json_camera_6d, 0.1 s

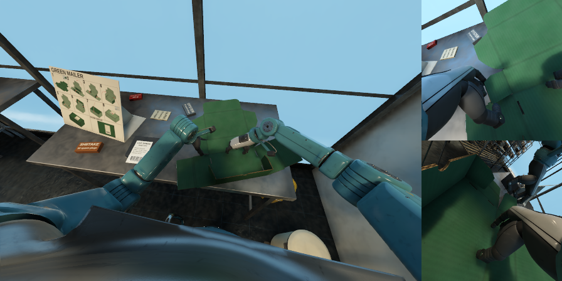R 123 56 683, 0 48 88, -100 -3 2, 43, tips 16 8 124, 15 88 126, 6 44 72. L -50 44 649, 30 73 62, 36 51 -78, 29, tips 16 -17 107, 16 -78 108, 6 -43 74. Base. Head 11 53. Camera 596, 0 -60 -80
{"right": {"position": [0.123, 0.056, 0.683], "rotation": [-0.033, 0.875, -0.482, -0.999, -0.027, 0.019], "gripper": 0.043, "thumb": [0.016, 0.008, 0.124], "index": [0.015, 0.088, 0.126], "middle": [0.006, 0.044, 0.072]}, "left": {"position": [-0.050, 0.044, 0.649], "rotation": [0.884, -0.453, 0.111, 0.361, 0.515, -0.778], "gripper": 0.029, "thumb": [0.016, -0.017, 0.107], "index": [0.016, -0.078, 0.108], "middle": [0.006, -0.043, 0.074]}, "base": [0.000, 0.000, 0.000], "head": [0.191, 0.927]}

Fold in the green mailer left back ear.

{"right": {"position": [0.128, 0.064, 0.693], "rotation": [-0.035, 0.873, -0.486, -0.999, -0.025, 0.027], "gripper": 0.048, "thumb": [0.015, 0.004, 0.124], "index": [0.015, 0.089, 0.126], "middle": [0.006, 0.044, 0.072]}, "left": {"position": [-0.022, 0.037, 0.638], "rotation": [0.886, -0.463, 0.014, 0.301, 0.553, -0.777], "gripper": 0.028, "thumb": [0.016, -0.016, 0.106], "index": [0.016, -0.077, 0.108], "middle": [0.006, -0.044, 0.074]}, "base": [0.000, 0.000, 0.000], "head": [0.190, 0.927]}
